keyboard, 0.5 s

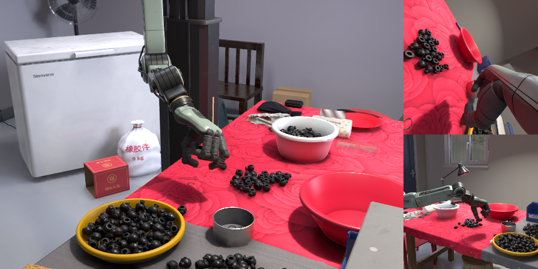R 3 527 1100, -9 91 -41, 84 -15 -52, 18, tips 22 30 129, 23 82 131, 8 52 90, -13 48 80. Camera 619, 0 36 93, 100 0 0

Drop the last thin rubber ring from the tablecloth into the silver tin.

> a30 f19 w67 i17 q5 l4 x1
